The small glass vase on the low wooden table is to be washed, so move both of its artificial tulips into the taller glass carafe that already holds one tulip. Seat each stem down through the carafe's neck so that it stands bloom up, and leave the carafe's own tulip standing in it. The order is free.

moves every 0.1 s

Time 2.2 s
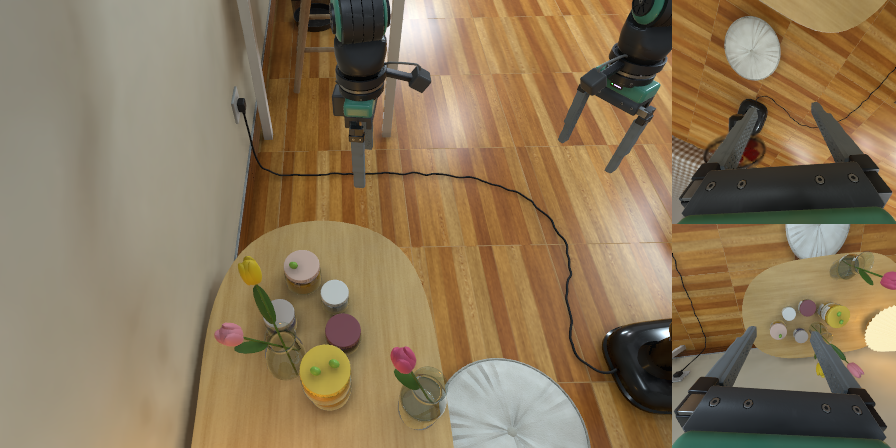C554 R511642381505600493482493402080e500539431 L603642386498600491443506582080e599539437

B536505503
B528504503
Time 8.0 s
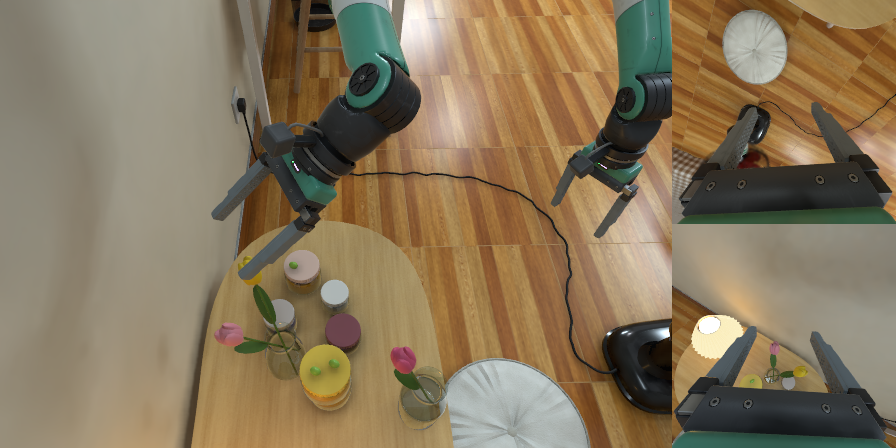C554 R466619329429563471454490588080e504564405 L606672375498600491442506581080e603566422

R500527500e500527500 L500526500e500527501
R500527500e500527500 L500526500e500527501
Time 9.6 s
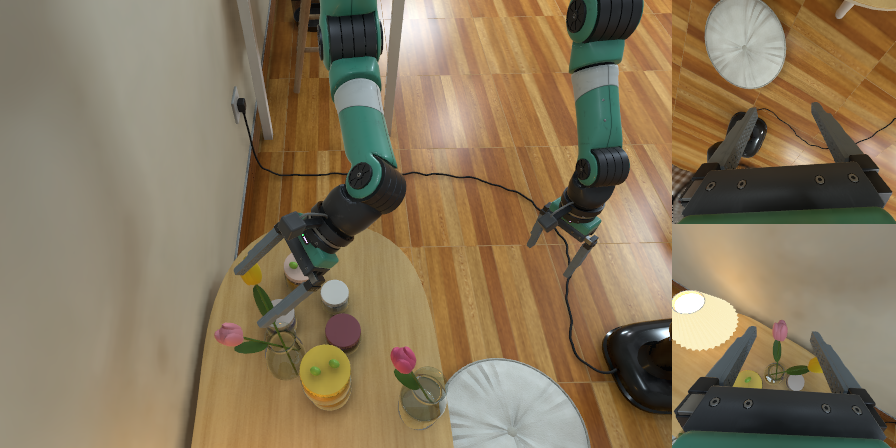C554 R466655329429563471454490588080e504600405 L606707375498600491442506581080e603601422

R500526500e500527500 L500526500e500527501
R500527500e500527500 L500527500e500527500
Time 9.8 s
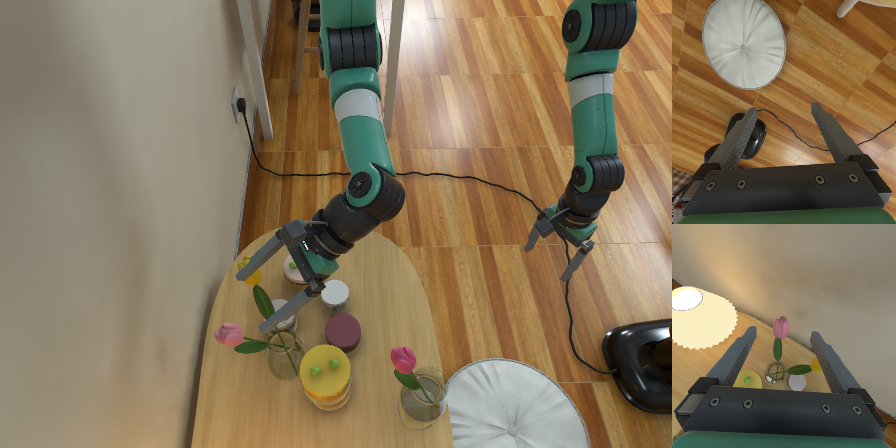C554 R466659329429563471454490588080e504604405 L606711375498600491442506581080e603606423

R500527500e500527500 L500527500e500527500
R500526500e500527500 L500526500e500527500
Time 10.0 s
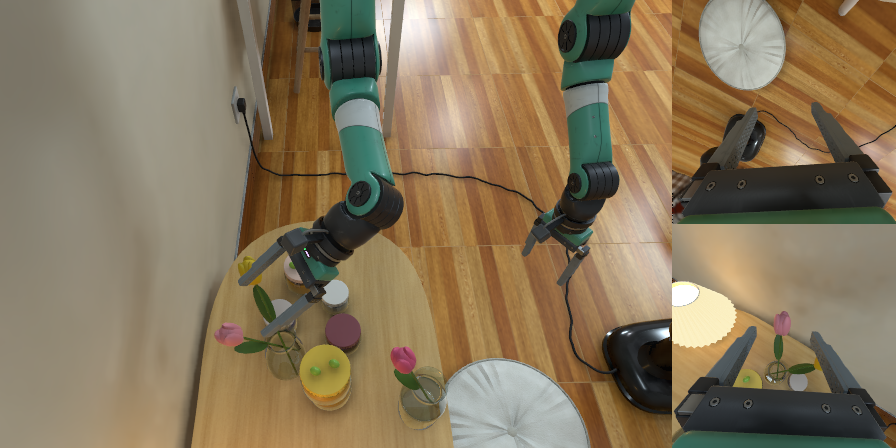C554 R466664329429563471454490588080e504608405 L606716375498600491442506581080e603610422

R500527500e500527500 L500527500e500527500
R500527500e500527500 L500527500e500527500
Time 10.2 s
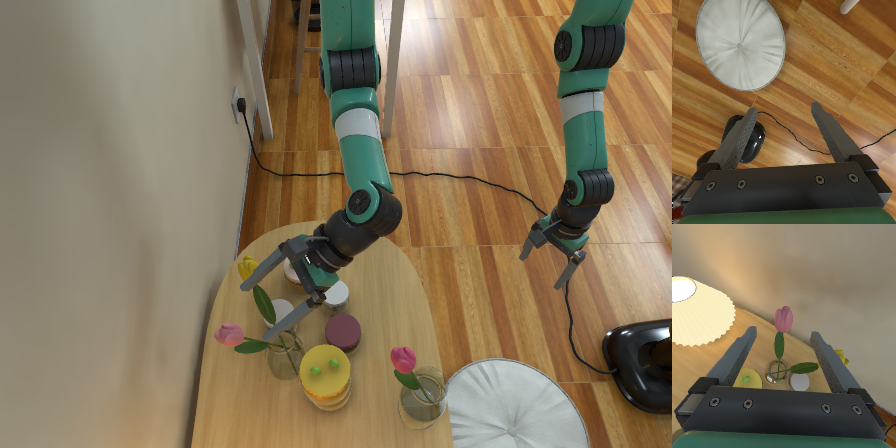C554 R466668329428563471454490588080e504613405 L606720375498600491442506581080e603614423

R500527500e500527500 L500527500e500527500
R500526500e500527500 L500526500e500527501
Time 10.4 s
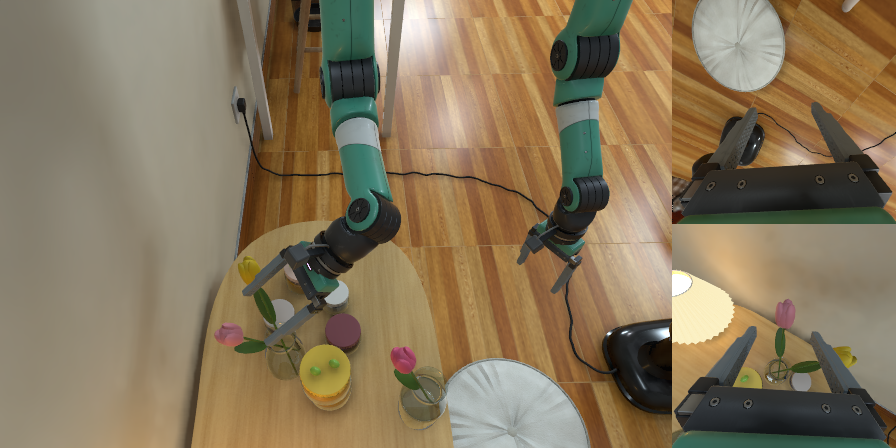C554 R466672330429563471454490588080e504617405 L606724375498600491442506581080e603619422

R500524500e500527501 L500524500e500527503
R500521500e500527502 L500521500e499528506
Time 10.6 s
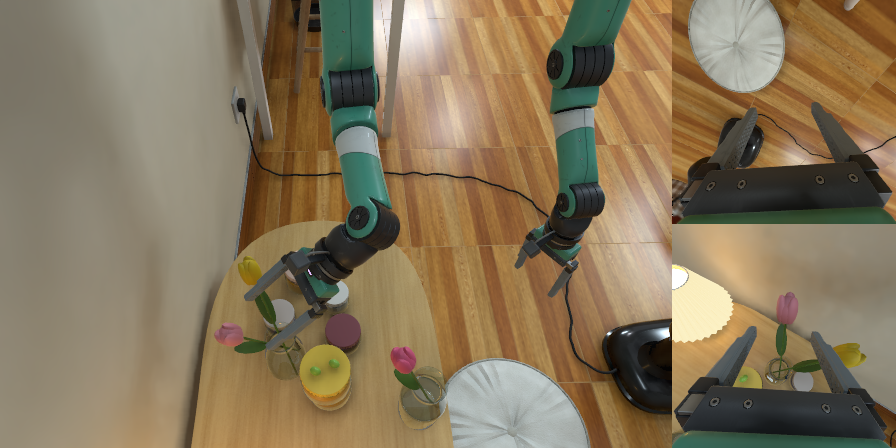C554 R466677329428563471454490588080e504622405 L606729375498600491442506581080e602623423

R500516500e500523501 L500517500e499523506
R500512500e500516501 L500512500e500516504
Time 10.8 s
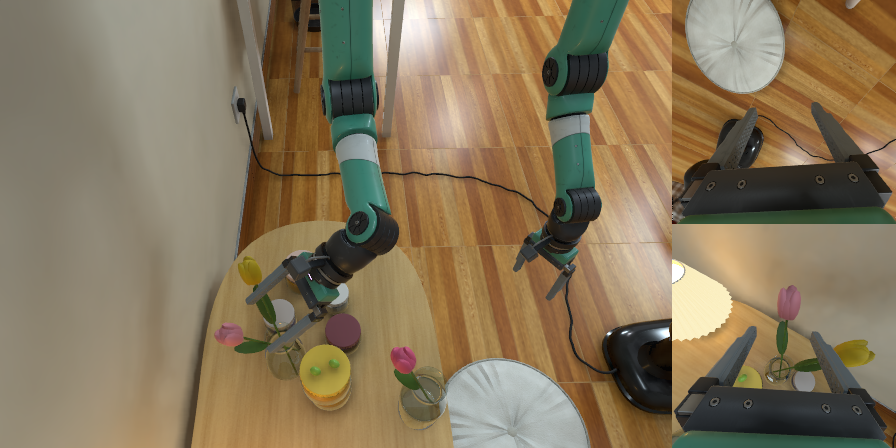C554 R466680329429563470454490588080e504626405 L606732375498600491442506581080e602628424

L500507500e500508501
R500504500
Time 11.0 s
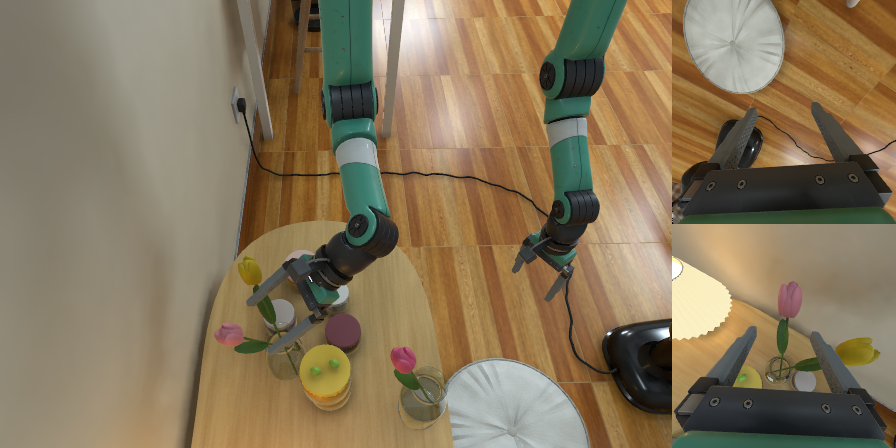C554 R466681330429563471454490588080e504628406 L606733375498600491442506581080e602630424

hold
hold
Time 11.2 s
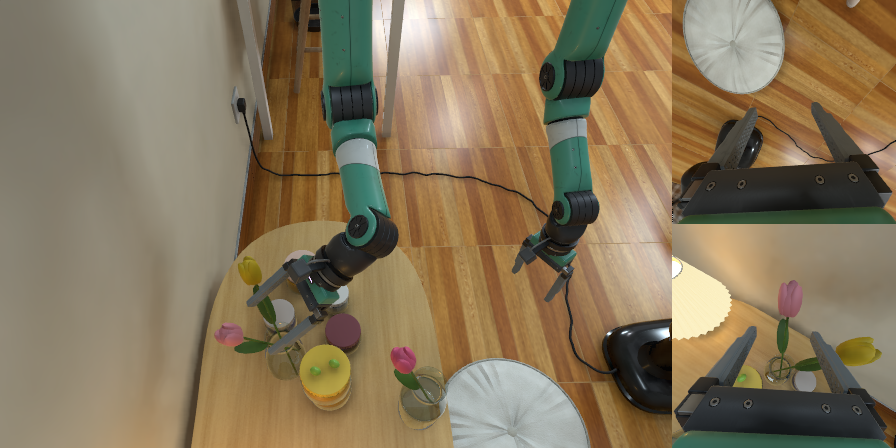C554 R466681330429563471454490588080e504628406 L606733375498600491442506581080e602630424

hold
R491508497500500500468
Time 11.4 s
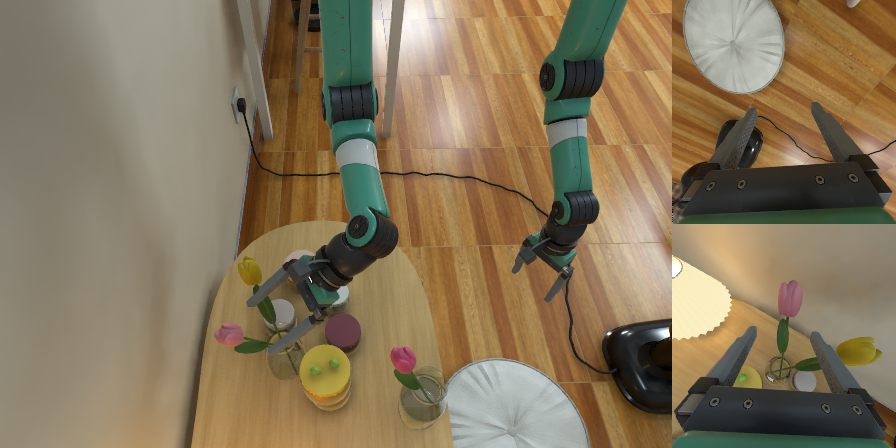C554 R466681329429563471454490588080e504628406 L606733375498600491442506581080e602630424

R481516495
R474522492
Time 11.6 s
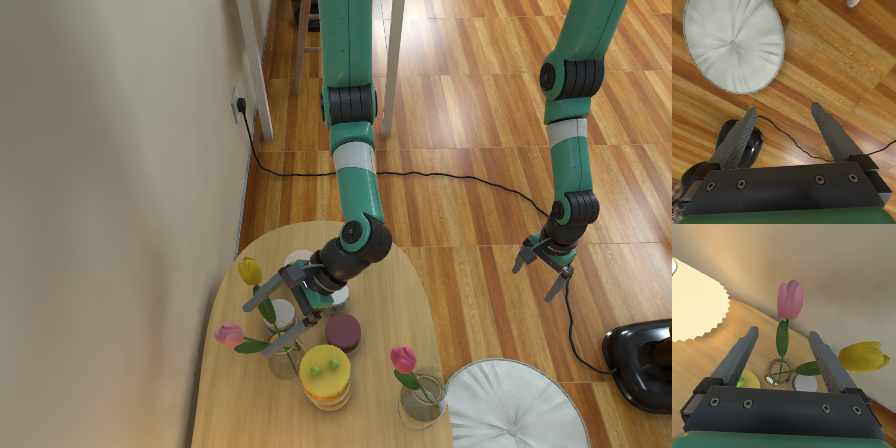C554 R463684328428563471454490588068e504628404 L606733375498600491442506581080e602630424

R474522492
R478519492
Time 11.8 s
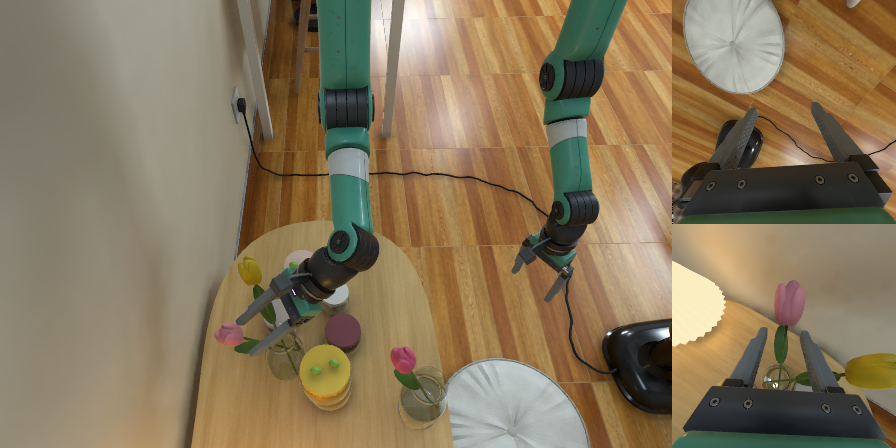C554 R458688327428563471455489588048e503627402 L606733375498600491442506581080e602630424

R483516494
R490510496
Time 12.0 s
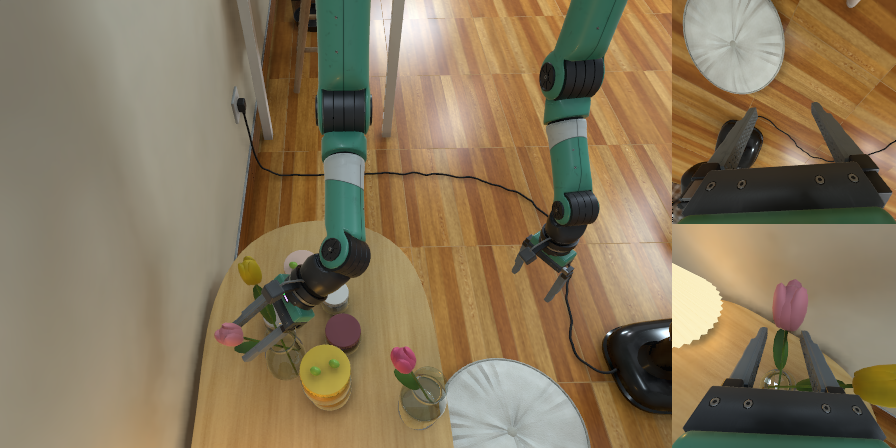C554 R455690326428563471454490588048e502626399 L606733375498600491442506581080e602630424

R495505498
hold
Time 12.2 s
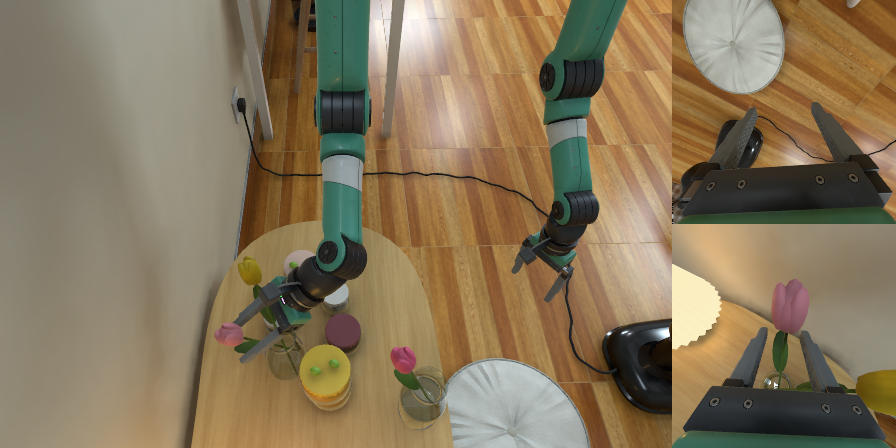C554 R455691326428563471454490588048e502626398 L606733375498600491442506581080e602630424

R500501500500500499460
R500500500500500499460
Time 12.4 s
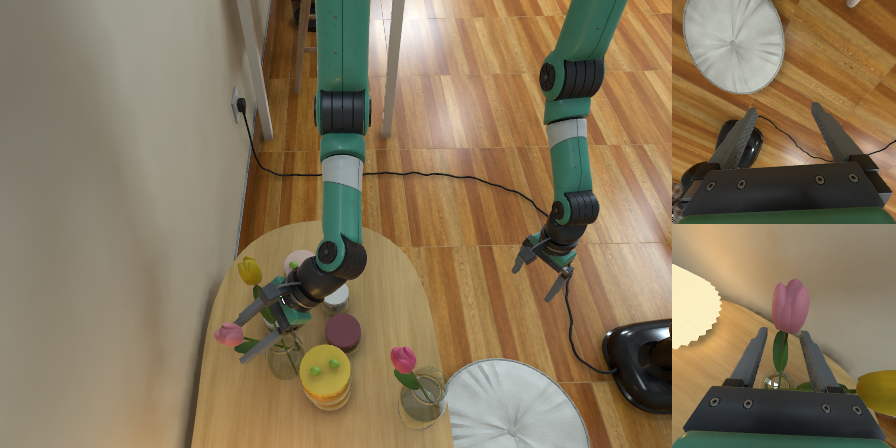C554 R455691326429564471454490588041e502626398 L606733375498600491442506581080e602630424

R500500500500500500460
R500500500500500500472
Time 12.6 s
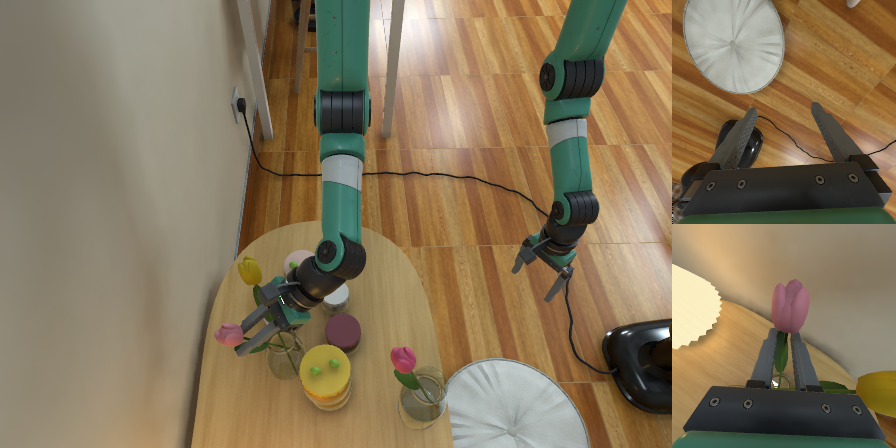C554 R455691326429564471454490588013e502626398 L606733375498600491442506581080e602630424

hold
hold
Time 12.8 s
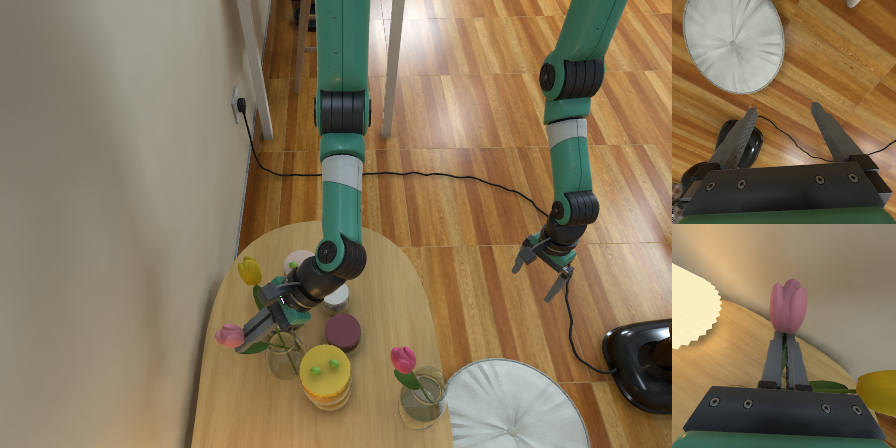C554 R455691326429564471454490588004e502626398 L606733375498600491442506581080e602630424

hold
hold
R500500500500500500497
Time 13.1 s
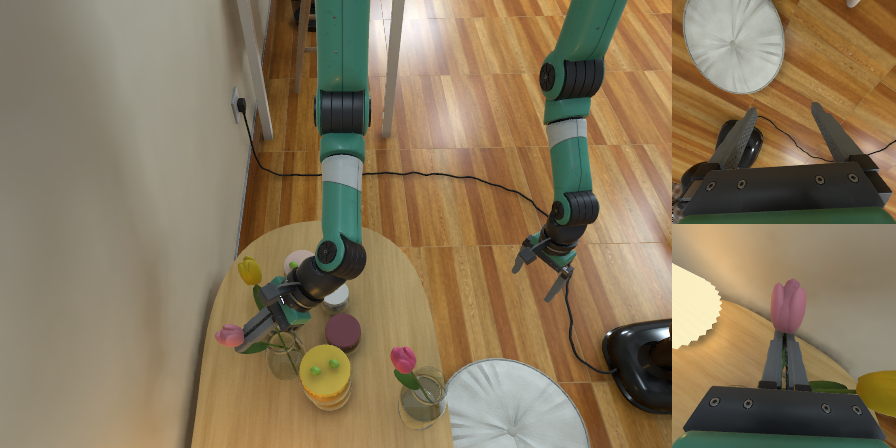C554 R455691326429564471454490588004e502626398 L606733375498600491442506581080e602630424

hold
hold
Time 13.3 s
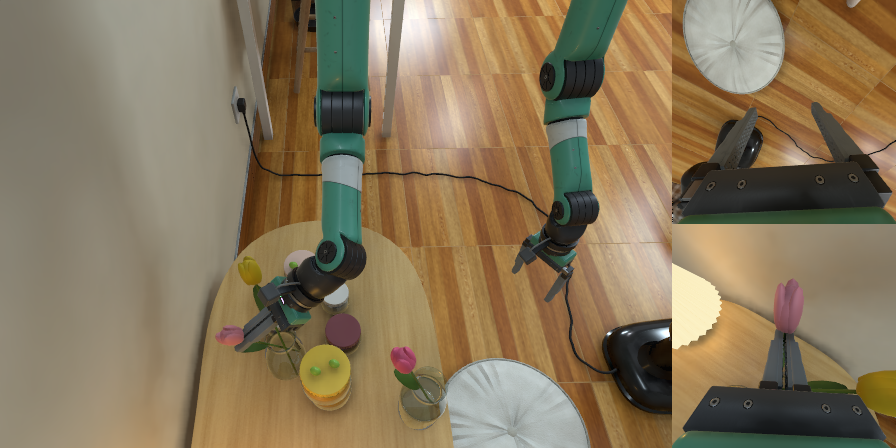C554 R455691326429564471454490588003e502626398 L606733375498600491442506581080e602630424

R497489497500500500509
R493478494500500500490
